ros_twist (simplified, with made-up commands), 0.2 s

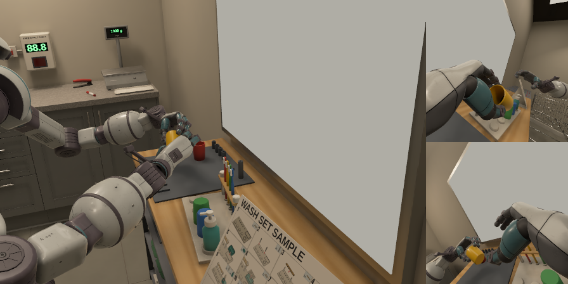R 670 -14 285, 2 96 -28, 91 11 41, 78, tips 21 9 154, 34 107 155, 9 107 155. L 678 240 224, -13 -90 -41, -77 35 -53, 52, tips 21 -21 153, 34 -94 155, 9 -93 154. Base. Camera 613 -1239 762, 14 92 -36, 98 -17 -5

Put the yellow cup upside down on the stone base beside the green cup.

right_twist: {linear: {x: -0.001, y: 0.002, z: 0.018}, angular: {x: 0.51, y: -0.03, z: -0.12}}
right_gripper: {position: 0.078}
right_thumb: {thumb_x: 0.000, thumb_y: 0.000, thumb_z: 0.000}
right_index: {index_x: 0.000, index_y: 0.000, index_z: 0.000}
right_middle: {middle_x: 0.000, middle_y: 0.000, middle_z: 0.000}
left_twist: {linear: {x: 0.021, y: -0.161, z: 0.064}, angular: {x: -0.46, y: 0.19, z: 0.13}}
left_gripper: {position: 0.037}
left_thumb: {thumb_x: 0.000, thumb_y: 0.000, thumb_z: 0.000}
left_index: {index_x: 0.000, index_y: 0.000, index_z: 0.000}
left_middle: {middle_x: 0.000, middle_y: 0.000, middle_z: 0.000}
cmd_vel: {linear: {x: 0.000, y: 0.000}, angular: {z: 0.00}}
